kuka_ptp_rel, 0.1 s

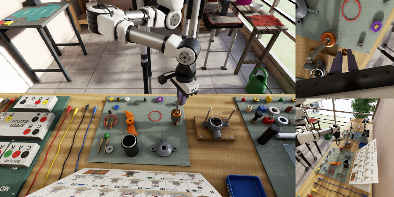R joints 55 103 -90 123 -79 83 -53, 643 53 101, 1 1 -100, -87 -50 -1, 15. Torso joints 607. Base. Camera 1071 -28 582, -67 -9 -74, -7 100 -6

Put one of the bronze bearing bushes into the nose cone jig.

PTP_REL {A1 -0.96, A2 1.09, A3 1.17, A4 -1.18, A5 1.57, A6 0.72, A7 2.83}
GRIP(9.9)
